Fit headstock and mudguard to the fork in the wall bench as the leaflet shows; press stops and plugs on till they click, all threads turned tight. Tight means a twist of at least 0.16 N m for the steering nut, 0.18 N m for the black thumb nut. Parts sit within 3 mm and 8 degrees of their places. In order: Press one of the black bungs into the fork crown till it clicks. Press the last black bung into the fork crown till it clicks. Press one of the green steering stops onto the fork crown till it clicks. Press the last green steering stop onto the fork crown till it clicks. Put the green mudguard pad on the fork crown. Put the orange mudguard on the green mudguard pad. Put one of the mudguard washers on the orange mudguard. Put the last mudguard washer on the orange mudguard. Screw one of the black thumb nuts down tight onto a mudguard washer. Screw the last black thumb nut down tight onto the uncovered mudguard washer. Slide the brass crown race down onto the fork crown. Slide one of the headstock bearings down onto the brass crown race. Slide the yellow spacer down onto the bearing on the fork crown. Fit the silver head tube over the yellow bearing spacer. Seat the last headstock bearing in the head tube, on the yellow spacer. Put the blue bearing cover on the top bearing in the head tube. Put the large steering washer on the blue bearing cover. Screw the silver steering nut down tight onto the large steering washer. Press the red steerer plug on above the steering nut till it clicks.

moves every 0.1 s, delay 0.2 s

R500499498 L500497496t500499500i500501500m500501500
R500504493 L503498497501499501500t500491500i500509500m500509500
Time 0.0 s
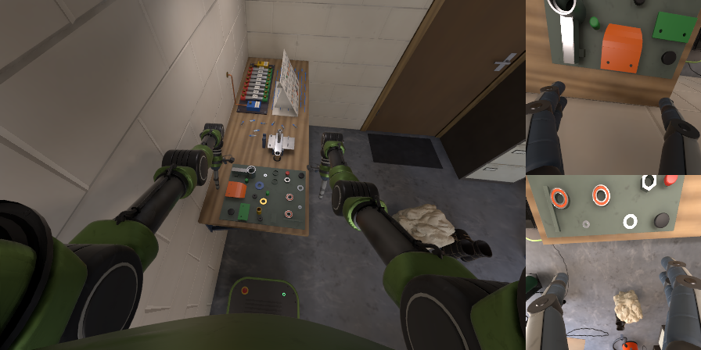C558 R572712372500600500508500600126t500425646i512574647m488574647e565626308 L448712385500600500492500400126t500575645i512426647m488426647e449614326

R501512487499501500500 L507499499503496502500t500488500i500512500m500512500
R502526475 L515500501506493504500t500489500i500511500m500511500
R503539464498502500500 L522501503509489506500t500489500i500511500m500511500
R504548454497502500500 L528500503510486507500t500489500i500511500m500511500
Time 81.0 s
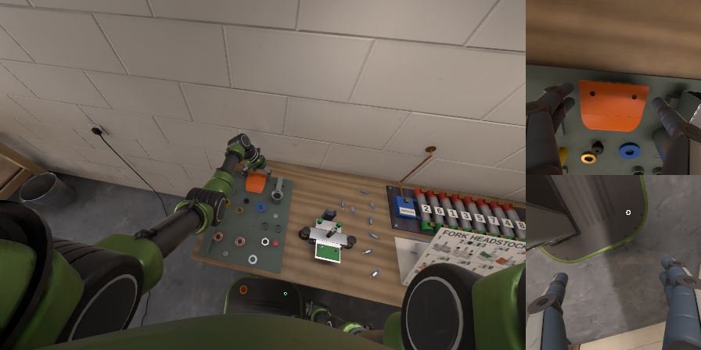C558 R553797228503600508537491593126t500425646i512574647m488574647e551655226 L494715385500600500598500480110t500564645i512437647m488437646e460635308

hold
Lt500494500i500505500m500506500
hold
Lt500494500i500505500m500506500
Lt500494500i500505500m500506500
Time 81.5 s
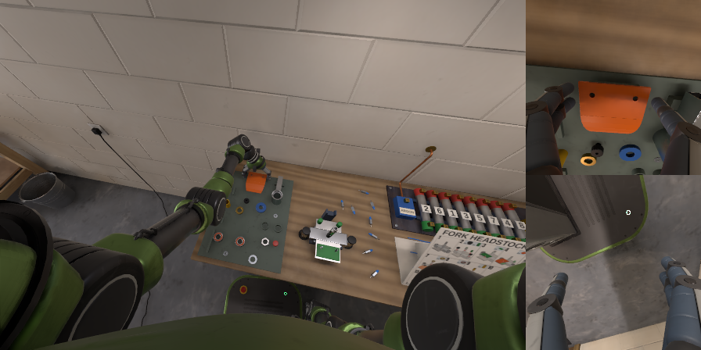C558 R553797228503600508537491593126t500425646i512574647m488574647e551655226 L494716385500600500598500480105t500562645i512439647m488440646e460635308

Lt500493500i500505500m500506500
Lt500493500i500505500m500506500
Lt500499500i500505500m500501500
Lt500491501i500506501m500507501
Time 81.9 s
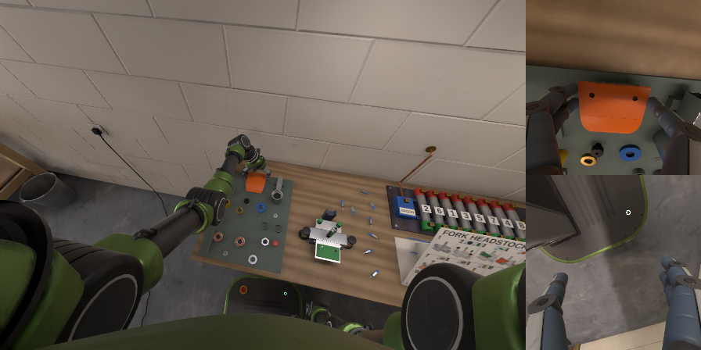C558 R553797228503600508537491593126t500425646i512574647m488574647e551655226 L494716385500600500598500480094t500556645i512445646m488445646e460635308

Lt500476500i500517501m500518501
Lt500462496i500527499m500529499
L500497499t500460494i500530498m500532498
L500492499i500531498
L502485494t500461494i500532498m500533498
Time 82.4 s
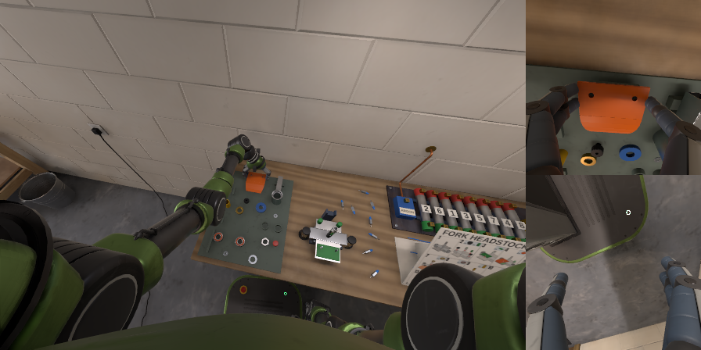C558 R553797228503600508537491593126t500425646i512574647m488574647e551655226 L494716385500600500598500480090t500553645i512446647m488446646e460635308

L505476485m500533497
L510471471
L515469456
L521470444
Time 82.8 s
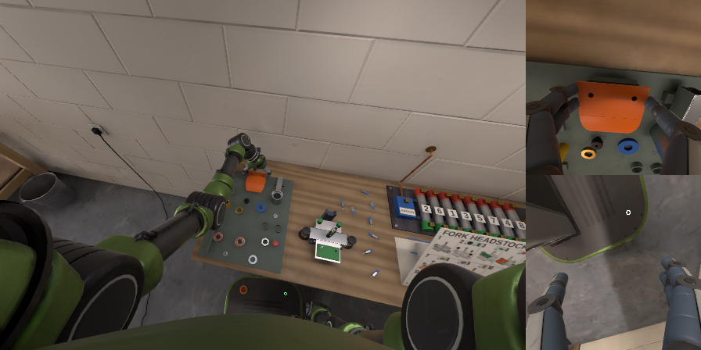C558 R553797228503600508537491593126t500425646i512574647m488574647e551655225 L495712383500600500598500480089t500552645i512446647m488446646e460637305

L525473437
L529477435
L531480434
L534482435
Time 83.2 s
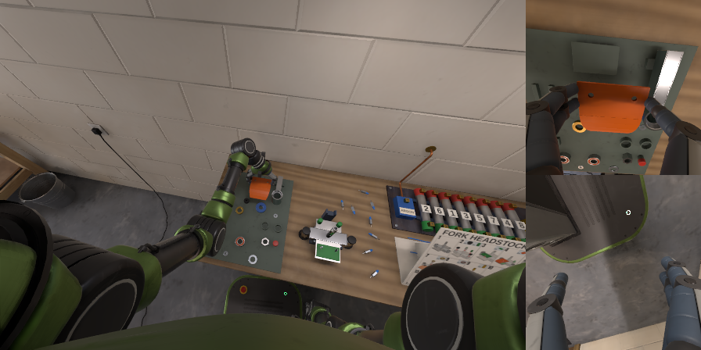C557 R553797228503600508537491593126t500425646i512574647m488574647e551655226 L501703368500600501598500480089t500552645i512446647m488446646e460646290

L536484436
L538486437
L540488438
L542489439
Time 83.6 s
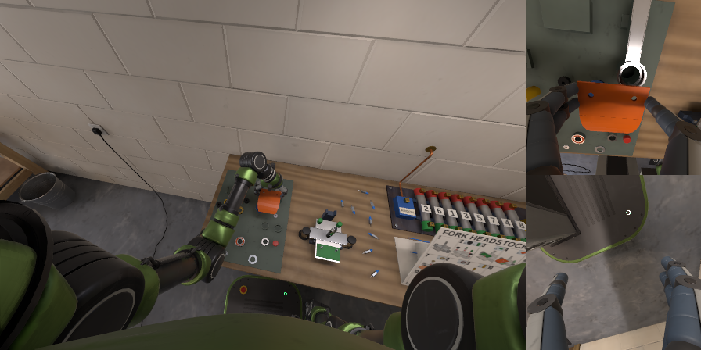C557 R553797228503600508537491593126t500425646i512574647m488574647e551655226 L512698348500600501598500480089t500552645i512446647m488446646e459652275

L545490441
L547491442
L550493444
L551495446
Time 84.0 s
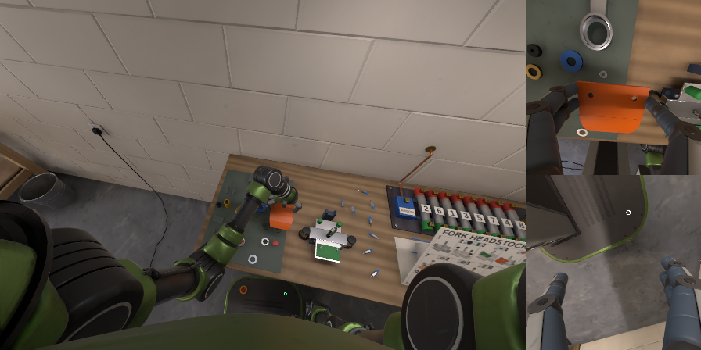C557 R553797228503600508537491593126t500425646i512574647m488574647e551655226 L523695332499600501598501480089t500552645i512446647m488446646e459655265

L553496448
L555498450
L557500452
L558503453
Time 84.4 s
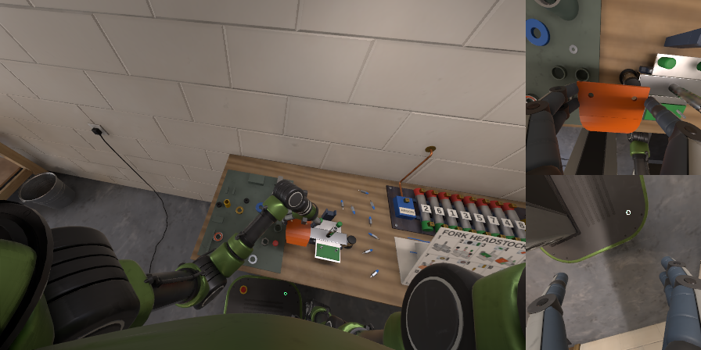C557 R553797228503600508537491593126t500425646i512574647m488574647e551655226 L541693314499600500598501480089t500552645i512446647m488446646e461655261

L559507455
L554513461
L544519470
L530521480
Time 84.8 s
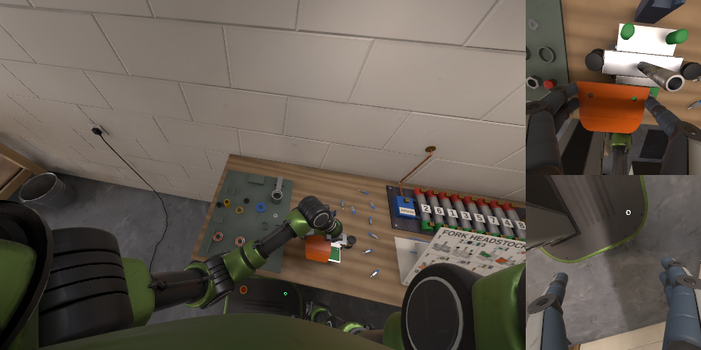C557 R553797228503600508537491593126t500425646i512574647m488574647e551655226 L559694300499600500598501480089t500552645i512446647m488446646e467654261

L516520489
L506516495
L501511498
hold
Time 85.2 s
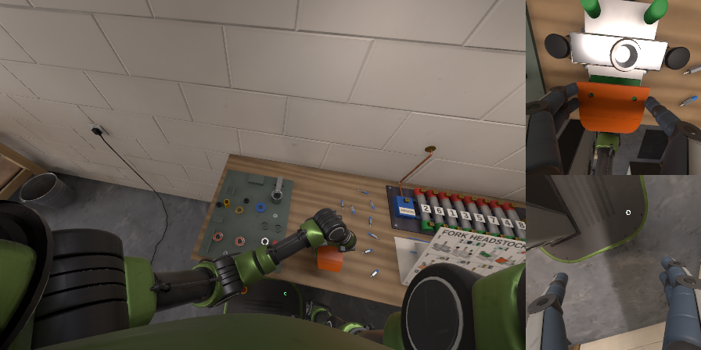C557 R553797228503600508537491593126t500425646i512574647m488574647e551655226 L568701294499600500598501480089t500552645i512446647m488446646e473652261

L499503499
hold
hold
hold
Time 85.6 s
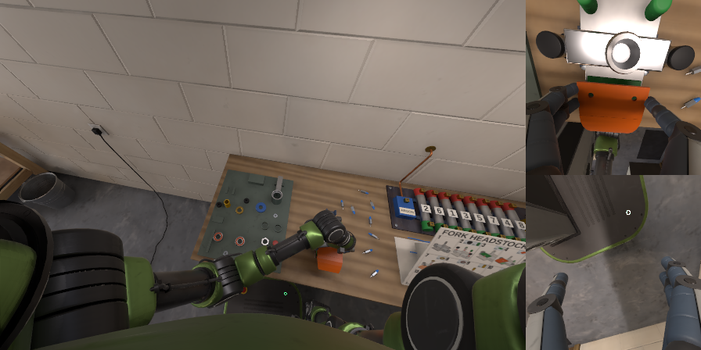C557 R553797228503600508537491593126t500425646i512574647m488574647e551655226 L569703294500600500598500480089t500552645i512446647m488446646e473652261

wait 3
L499500500
hold
hold
L499501500
L499503499
L499505499
L499507499
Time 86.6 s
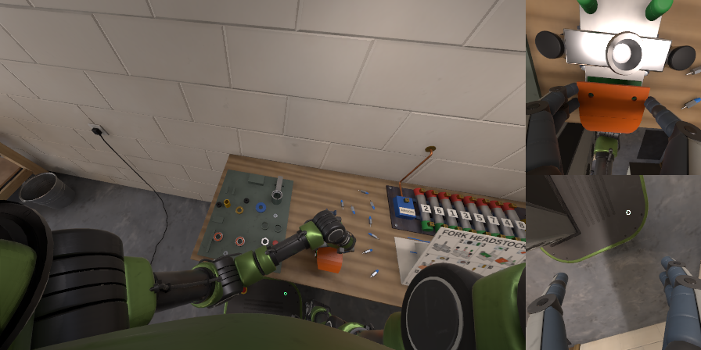C557 R553797228503600508537491593126t500425646i512574647m488574647e551655226 L568703294500600500598500480089t500552645i512446647m488446646e473652261

hold
hold
hold
hold
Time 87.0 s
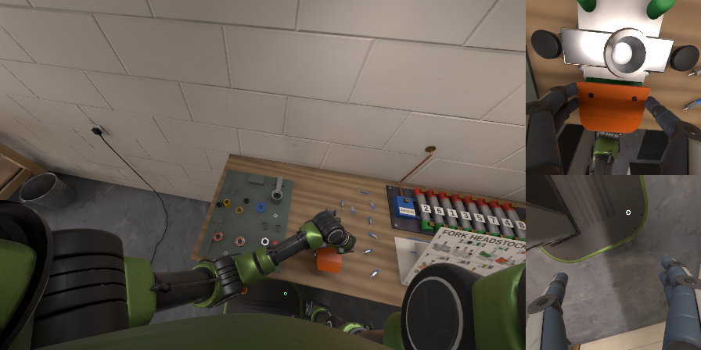C557 R553797228503600508537491593126t500425646i512574647m488574647e551655226 L569705294500600500598500480089t500552645i512446647m488446646e473653261

hold
L498508499
L498516499
L498518499
L499514500
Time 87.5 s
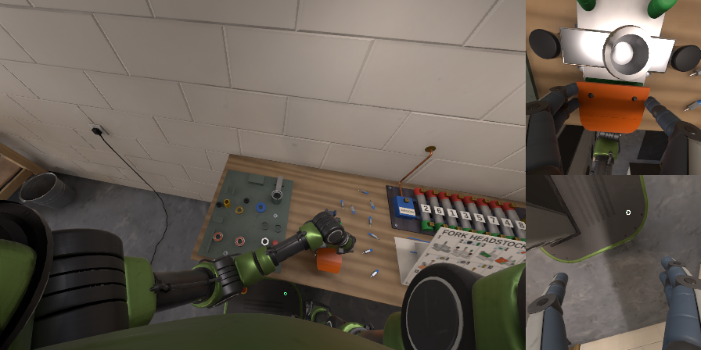C557 R553797229503600508537491593126t500425646i512574647m488574647e551655226 L568706294500600500598500480089t500552645i512446647m488446646e473653261

hold
hold
hold
hold
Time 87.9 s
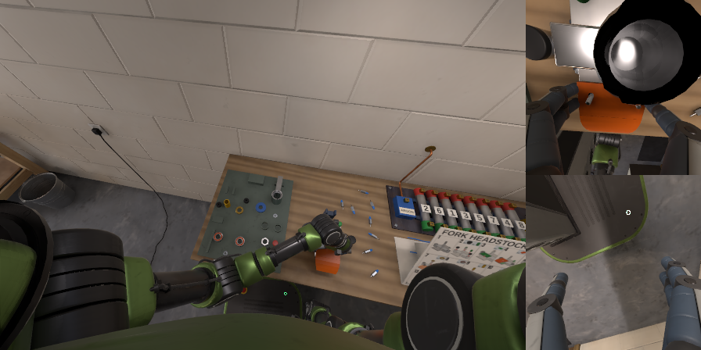C557 R553797229503600508537491593126t500425646i512574647m488574647e551655226 L568710294500600500598500480089t500552645i512446647m488446646e473653261

Lt500469499i500529499m500530499
Lt500481502i500511502m500511502
Lt500500504i500498504m500499504
Lt500516502i500488502m500488502
L498501499t500522499i500483499m500483499
Li500485497m500485498
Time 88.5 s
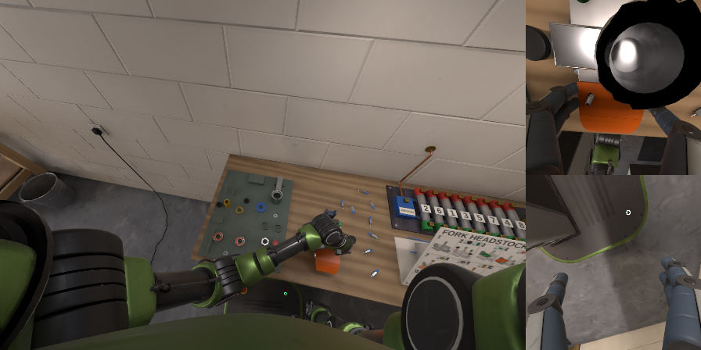C557 R553797229503600508537491593126t500425646i512574647m488574647e551655226 L569710294500600500598500480091t500553646i512445647m488445647e473653261

Li500490498m500490498
Li500495499m500495499
hold
L499494499t500492500i500509500m500509500
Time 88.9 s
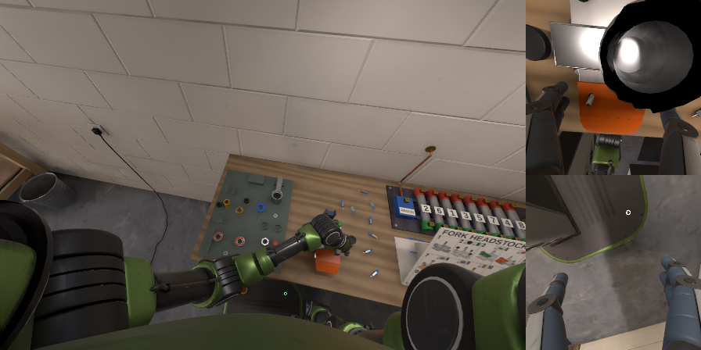C557 R553797228503600508537491593126t500425646i512574647m488574647e551655226 L568711294500600500598500480126t500574646i512428647m488428647e473653261

L499484500t500488500i500512500m500512500
L491472501500498500500m500511500
L475463503500496500500t500490499i500510499m500510499
L457464507500493500500t500490499i500511499m500511499
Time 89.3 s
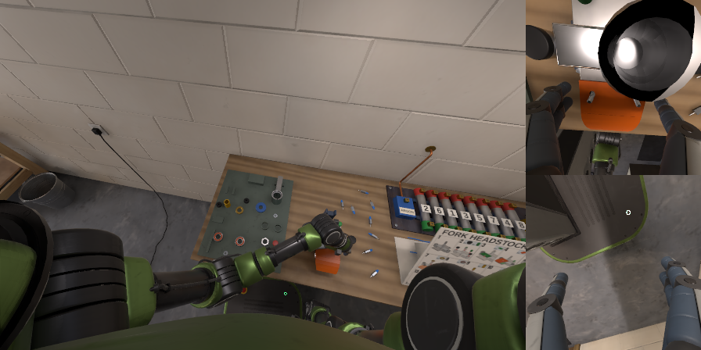C557 R553797228503600508537491593126t500425646i512574647m488574647e551655226 L568708294500600500598500480113t500566646i512436647m488436647e473653261

L441474512500491500500t500489500i500511500m500511500
L432487518500490500500t500488500i500512500m500512500
L429497525500490500500t500488498i500513497m500513496
L431505533500490500500t500488494i500512493m500512493
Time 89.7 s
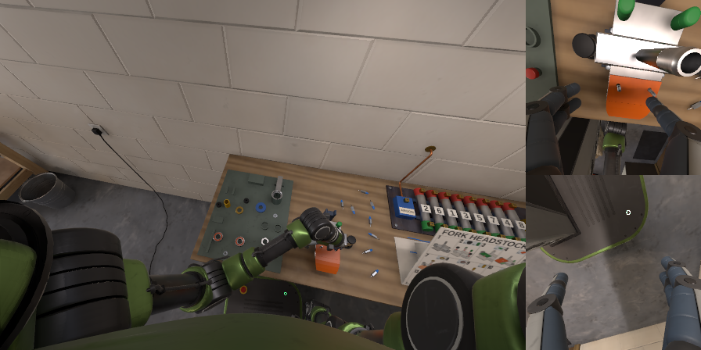C557 R553797228503600508537491593126t500425646i512574647m488574647e551655226 L559699296500600500599500486092t500556645i512446646m488447646e465655258

L435510540500490501500t500488488i500513487m500513486
L441515547500490501500t500487486i500512487m500512487
L448517553500490501500t500488489i500511490m500511491
L454521558501490501500t500489494i500510495m500510496
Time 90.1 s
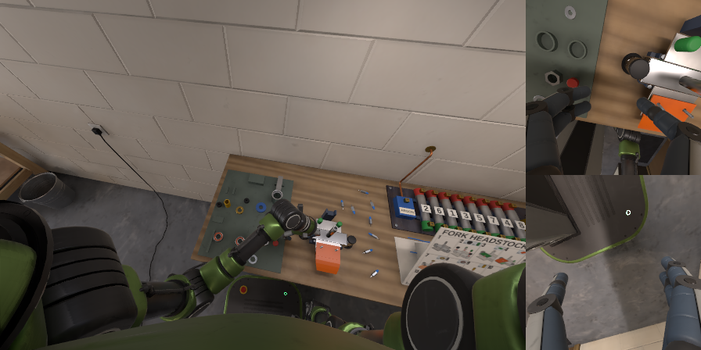C557 R554797229503600508537491593126t500425646i512574647m488574647e551655226 L536700307501600500600499497058t500539638i512464638m488465637e453657253

L460524562501490501500t500499498i500500498m500500498
L468527558501491500500t500490495i500508497m500508497
L477527549501492500500t500498499i500501500m500501500
L485526533501494500500t500489496i500508498m500508498
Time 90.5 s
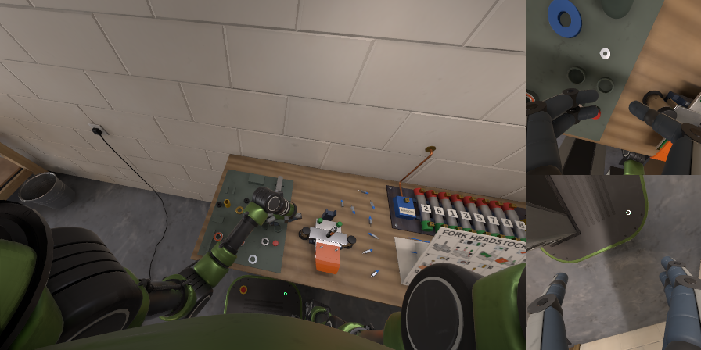C557 R553797229503600508537491593126t500425646i512574647m488574647e551655226 L523705322500600500600500507038t500528630i512473631m488474631e451657253

L492521519t500500502i500501501m500501501
L496516508t500495499i500504499m500504499
L499510502t500503502i500499501m500499501
L499506500i500499501
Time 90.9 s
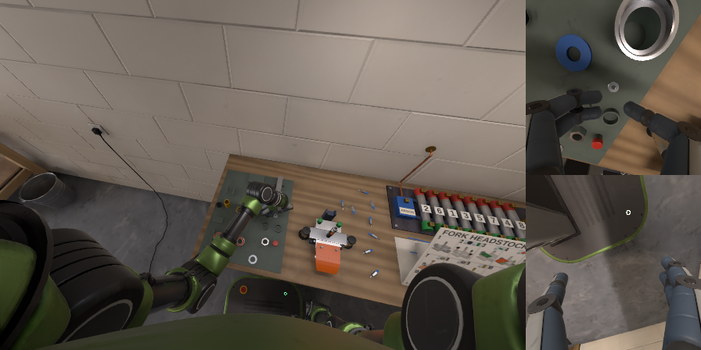C557 R553797228503600508537491593126t500425646i512574647m488574647e551655226 L517714334501600500599500514026t500521627i512478629m488479629e454656258

L500503499500500500500t500503502m500498501
hold
hold
hold
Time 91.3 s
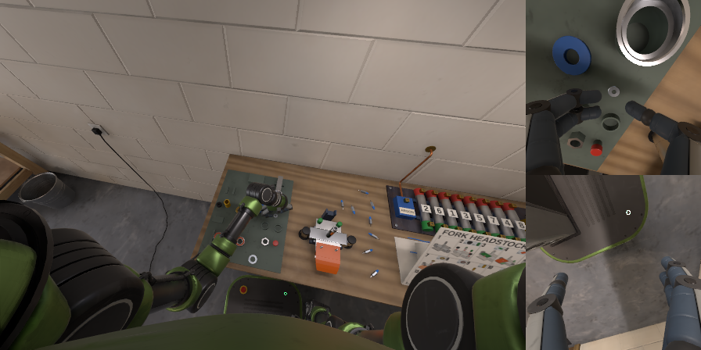C557 R553797228503600508537491593126t500425646i512574647m488574647e551655226 L517716335500600500599500514029t500524629i512477630m488478630e454656259

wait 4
L500507499
L500515499
L500521499
L500522499
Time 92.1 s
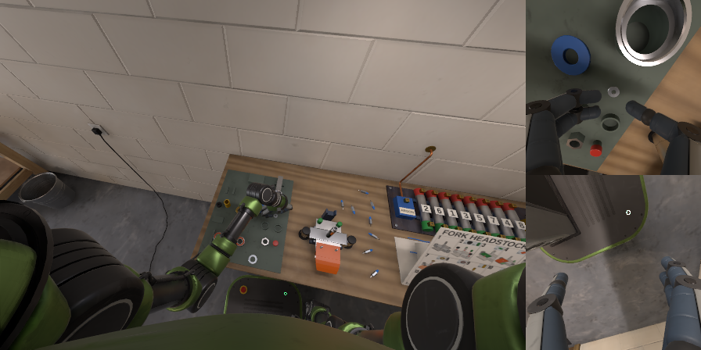C557 R553797228503600508537491593126t500425646i512574647m488574647e551655226 L517717335500600500599500514030t500524630i512477630m488477630e454656259

L500519499
L500514499
hold
hold
